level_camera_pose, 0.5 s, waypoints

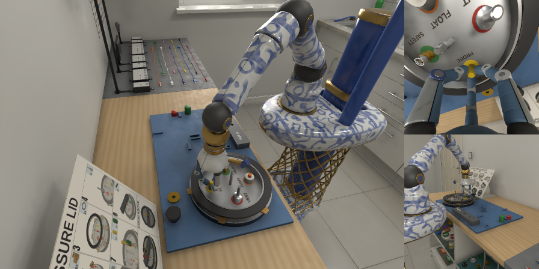R 44 575 447, 0 100 -1, -71 -1 -70, 12, tips 0 -15 146, 12 7 146, -12 6 146. Base. Camera 639, 2 64 76, 100 -3 0
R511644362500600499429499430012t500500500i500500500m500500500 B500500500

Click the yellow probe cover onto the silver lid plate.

R511646362500600499429500430000t500509496i487493492m512492493
